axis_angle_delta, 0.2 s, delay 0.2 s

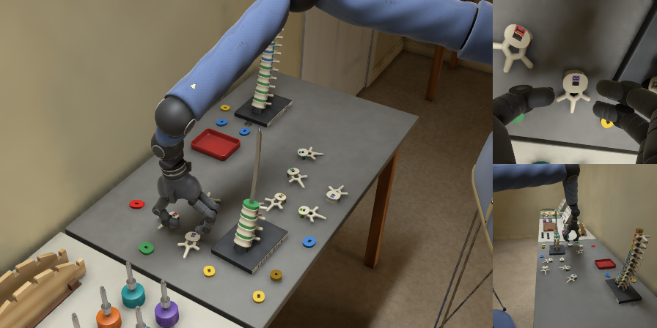R 863 -42 53, -15 3 -99, -97 18 15, 48, tips 0 -36 159, 15 34 160, -15 34 160. Base. Camera 597 1093 1183, 8 -78 -62, -99 -11 0

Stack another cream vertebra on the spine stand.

position: -0.2 0.0 -1.3; rotation: 0.41 -0.85 -0.32 0.1; thumb: 0.0 0.0 0.0; index: 0.0 0.0 0.0; middle: 0.0 0.0 0.0
base: 0.0 0.0 0.0
